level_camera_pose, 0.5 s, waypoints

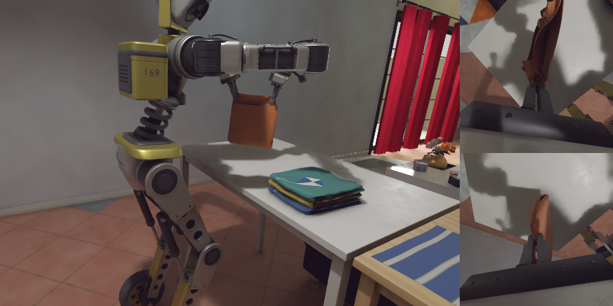R 187 114 1239, -21 94 27, -36 19 -92, 6. L 35 116 1300, 34 94 6, -38 19 -91, 6. Base. Camera 1130, 2 28 96, 100 -6 0
R547529560479594527464519408006 L509529575534594506462519409006 B500500500

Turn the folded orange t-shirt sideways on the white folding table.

R542528568471593524495523403005 L501529572532593519489524404004
